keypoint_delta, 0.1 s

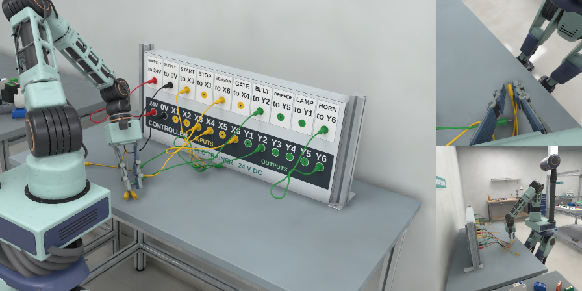R -209 749 1366, 25 86 -44, -86 0 -50, 21. Base. Camera 796, 2 41 91, 100 -6 0

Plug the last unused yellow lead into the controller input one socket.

R509502490498500499498500500 B500500500
